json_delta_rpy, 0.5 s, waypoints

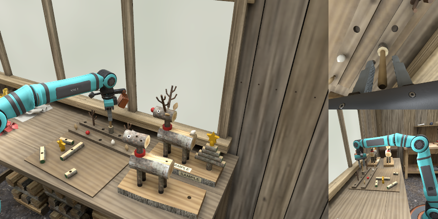R 758 -137 130, 0 0 -100, 68 73 0, 34. Base. Camera -161 -1076 930, 73 47 -50, 55 -84 1

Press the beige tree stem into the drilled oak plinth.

{"arm": {"position": {"x": -0.3, "y": 0.1, "z": -1.7}, "grip": 0.00}}
